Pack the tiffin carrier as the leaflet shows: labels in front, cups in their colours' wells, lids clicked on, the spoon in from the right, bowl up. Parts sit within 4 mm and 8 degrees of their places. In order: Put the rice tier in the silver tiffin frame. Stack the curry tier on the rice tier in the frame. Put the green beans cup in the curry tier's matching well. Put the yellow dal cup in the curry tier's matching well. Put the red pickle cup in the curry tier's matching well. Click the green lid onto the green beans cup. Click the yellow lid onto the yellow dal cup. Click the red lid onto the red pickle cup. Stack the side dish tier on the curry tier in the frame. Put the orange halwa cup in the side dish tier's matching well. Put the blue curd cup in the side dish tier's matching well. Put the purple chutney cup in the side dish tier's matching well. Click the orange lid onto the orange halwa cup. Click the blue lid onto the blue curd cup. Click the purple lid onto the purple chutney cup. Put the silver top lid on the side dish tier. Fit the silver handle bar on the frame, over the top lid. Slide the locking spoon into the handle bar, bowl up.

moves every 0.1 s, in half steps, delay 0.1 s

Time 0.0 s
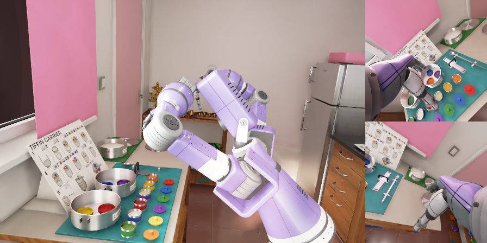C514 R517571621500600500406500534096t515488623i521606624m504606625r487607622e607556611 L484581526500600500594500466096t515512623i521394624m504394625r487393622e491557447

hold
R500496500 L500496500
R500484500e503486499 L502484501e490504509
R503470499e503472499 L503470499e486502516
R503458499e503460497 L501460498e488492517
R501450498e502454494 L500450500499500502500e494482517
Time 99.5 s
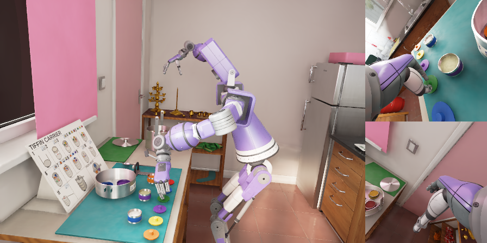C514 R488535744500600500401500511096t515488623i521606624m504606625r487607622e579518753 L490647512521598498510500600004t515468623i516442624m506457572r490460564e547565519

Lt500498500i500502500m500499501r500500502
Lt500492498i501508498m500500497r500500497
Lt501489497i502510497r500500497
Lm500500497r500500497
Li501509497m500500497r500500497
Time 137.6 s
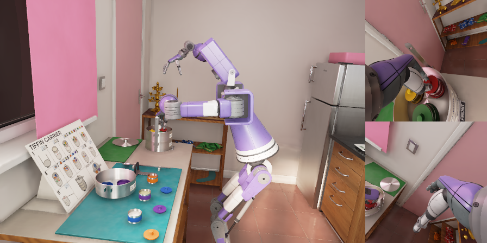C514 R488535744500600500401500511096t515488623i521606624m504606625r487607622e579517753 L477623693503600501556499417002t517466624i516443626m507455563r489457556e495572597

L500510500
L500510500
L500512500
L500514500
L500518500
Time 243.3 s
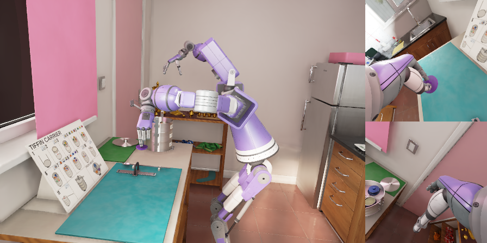C514 R488535744500600500401500511096t515488623i521606624m504606625r487607622e579517753 L462599541500600500505500600002t515465624i516442625m506455562r490458556e530546530

L496466573500538500500t503488496r500499500
L496466571500538500500
L500468574501536498500e490476516
L501468577501536498500e490474518
L503470577502536501500t501489497e490480516
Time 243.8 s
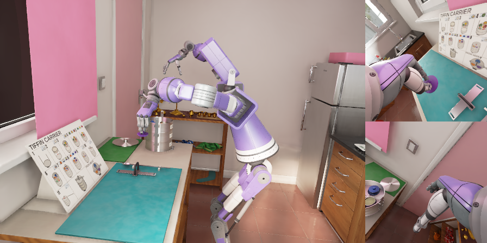C514 R488536744500600500401500511096t515488623i521606624m504606625r487607622e579517753 L461590561500600499539501592002t516465624i516442626m506455562r490457556e527541534

L505472578502538501500e490480518
L506474579500538500500e489478519
L506480561500528500500
L502490530
L501498504503502499500
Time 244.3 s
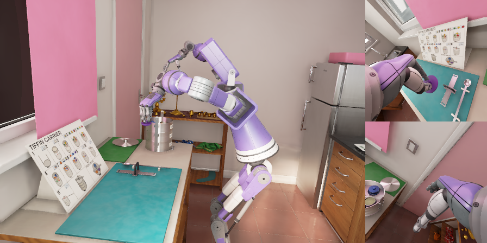C514 R488536744500600500401500511096t515488623i521606624m504606625r487607622e579517753 L463582581500600499567501575002t516465624i516442626m506455562r490457556e524535539

hold
hold
hold
L503490535500516500500
L508482568500532500500
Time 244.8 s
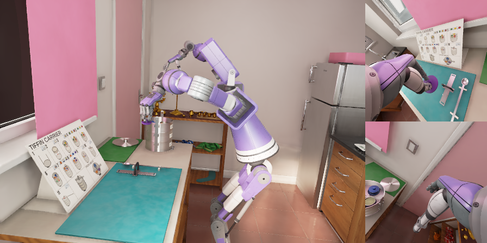C514 R488535744500600500401500511096t515488623i521606624m504606625r487607622e579517753 L463582582500600500567500574002t516465624i516442626m506455562r490457556e524535539

L511482582500538500500
L511484582500538500500e484480528
L511486582500538500500e485476531
L513488579500536500500
L515492579502536501500
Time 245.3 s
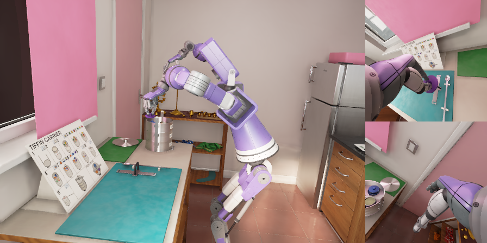C514 R488535744500600500401500511096t515488623i521606624m504606625r487607622e579517753 L465578602500600500588500548002t516465624i516442626m506455562r490457556e520530546

L514494581502538501500t500489497
L512496581500538500500
L512500581501538498500e481490536
L513504579503536499500e484490535
L513506577502536501500
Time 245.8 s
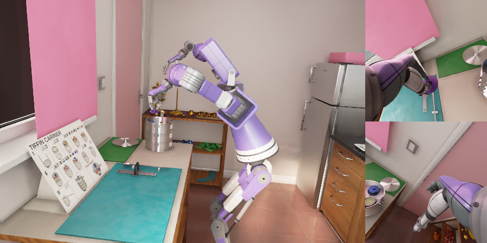C514 R488536744500600500401500511096t515488623i521606624m504606625r487607622e579517753 L469576624500600499599500514002t515465624i516442626m506455562r490457556e514528555

L512508576500536500500
L511512578500538500500
L512516576502538501500
L512518574502536501500e481506536
L510518574500536500500
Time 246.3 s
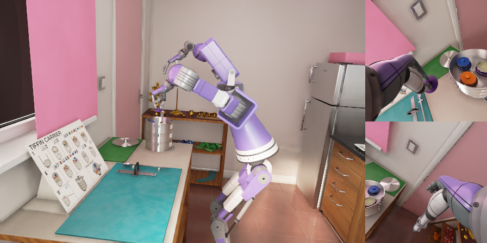C514 R488536744500600500401500511096t515488623i521606624m504606625r487607622e579517753 L472579646500600500598500479002t515465624i516442626m506455562r490457556e508529565

L511520572500538500500
L511524572503538499500
L511526572503536499500
L510526569502536501500e483518543
L510528569502538501500
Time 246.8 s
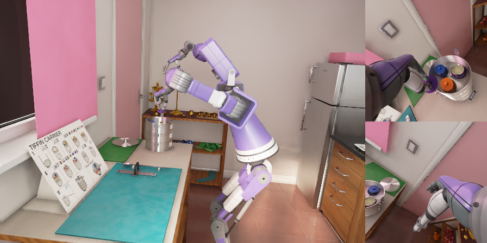C514 R488536744500600500401500511096t515488623i521606624m504606625r487607622e579517753 L475585666501600499585499447002t515465624i516442626m506455562r490457556e502533577

L509530567502536501500
L509532567500536500500
L508534562500536500500
L507534558502538501500
L506534549502536501500e491532533
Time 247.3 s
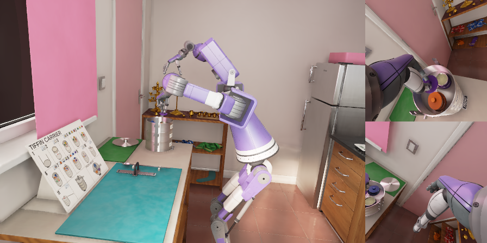C514 R488535744500600500401500511096t515488623i521606624m504606625r487607622e579517753 L478594684500600499561499421002t515465624i516442626m506455562r490457556e498541590

L506538542502534501500e493532533
L503540522502520501500e494528517
L500542506
L501530498500502500500
hold
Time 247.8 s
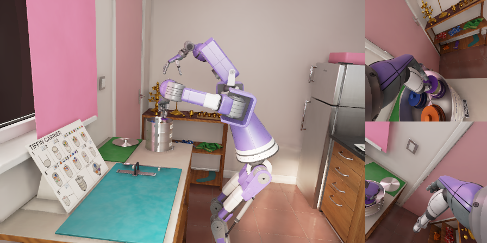C514 R488536744500600500401500511096t515488623i521606624m504606625r487607622e579517753 L479604693500600500541500409002t515465624i516442626m506455562r490457556e496549596

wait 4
L500500500
hold
hold
L500502500
L497508501499500497500
L496510501
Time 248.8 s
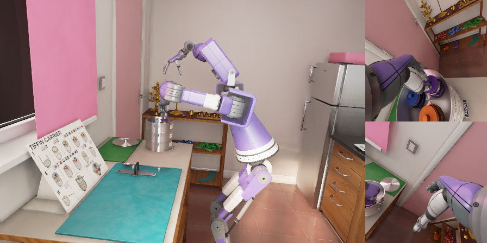C514 R488536744500600500401500511096t515488623i521606624m504606625r487607622e579517753 L479606693500600500541500409002t515465624i516442626m506455562r490457556e496550596

L496510501501498498500
L496510501501498498500
L497512501
L500512500
L500510500
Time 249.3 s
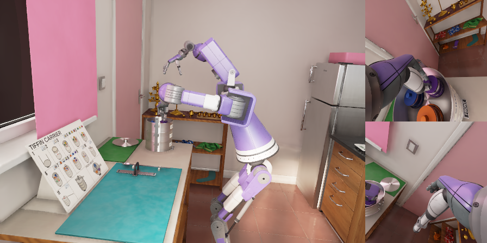C514 R488536744500600500401500511096t515488623i521606624m504606625r487607622e579517753 L478609693502600500541499409002t515465624i516442626m506455562r490457556e495552597

L500510500
L500512500
L500516500
L500520500
L500522500
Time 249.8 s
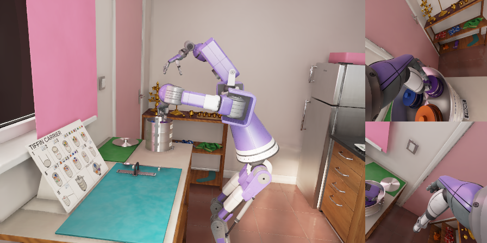C514 R488535744500600500401500511096t515488623i521606624m504606625r487607622e579517753 L478610693501600500541500409002t515466624i516442625m506455562r490457556e495553597

hold
L497502501
hold
L500502500
hold
hold
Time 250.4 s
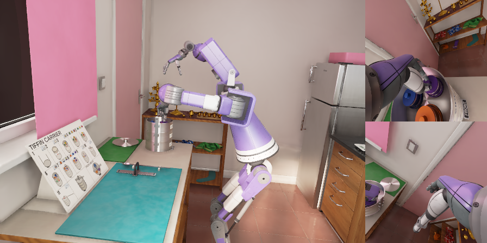C514 R488536744500600500401500511096t515488623i521606624m504606625r487607622e579517753 L478610693502600500541499409002t515466625i516442625m506455562r490457556e495553597

hold
Lt501493498i501507498
Lt500499500i500501500
Lt500501500i500499500
Lt500502500i500499500
Lt500502500i500498500
Lt500502500i499497500
Lt500506500i499492500m500501503r500501503
Lt500507500i499489500m500501504r500501505
Li499489500m500501508r500501505
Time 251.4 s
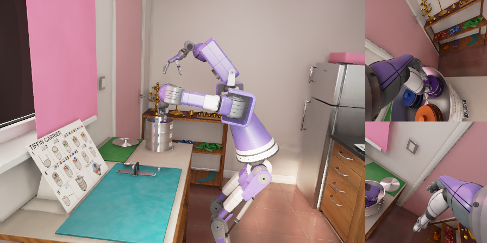C514 R488535744500600500401500511096t515488623i521606624m504606625r487607622e579517753 L478610693502600500541499409008t515470625i515439625m506455563r490457556e495553597

Lt500504500i499491500r500501505
Li500494500m500500503r500501505
Lm500500502r500501504
L500500500t501500500i501500500m500500502
Li500504500m500500504r500501501
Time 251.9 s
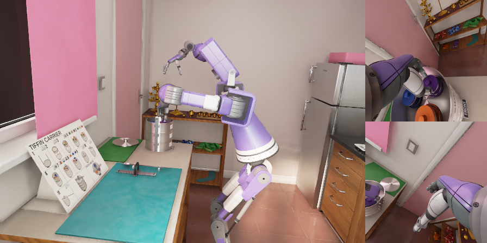C514 R488535744500600500401500511096t515488623i521606624m504606625r487607622e579517753 L478610693502600500541499409019t515476625i515426625m506456570r490459565e495553597

L500494500i500505500
L500476500
L500462500t500499500
L500460500
L500468500
